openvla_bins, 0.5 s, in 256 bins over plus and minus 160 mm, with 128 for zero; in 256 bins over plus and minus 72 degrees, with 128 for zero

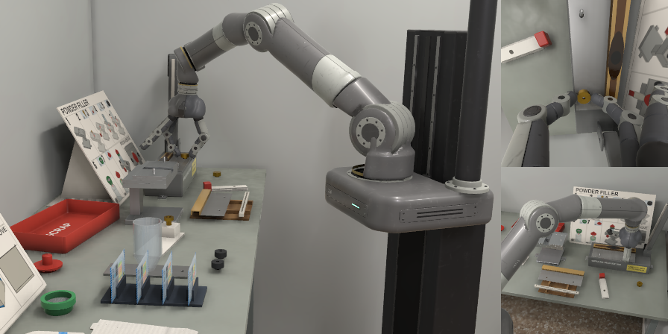R -202 -51 1999, -7 97 23, -99 -10 10, 24, tips 0 -25 176, 30 120 161, 0 22 178, -30 123 158. Base. Camera 493, 2 -98 -22

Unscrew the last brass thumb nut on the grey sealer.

128 129 129 129 85 118 6 128 139 124 128 117 136 128 111 121 128 119 135 128 128 128
